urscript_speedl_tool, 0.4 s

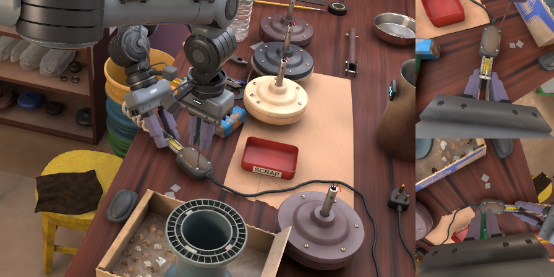R 48 671 750, 0 100 0, -83 0 56, 13. L -18 761 847, 44 77 -47, -73 0 -68, 25. Camera 782, 6 66 75, 100 -9 0

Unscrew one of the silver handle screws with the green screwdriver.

speedl(in_tool([0.001, 0.000, 0.005, 0.01, 0.00, 1.75]), a=5) # right
rq_move(254) # right
speedl(in_tool([0.000, 0.000, 0.000, 0.00, 0.00, 0.00]), a=5) # left
rq_move(254) # left
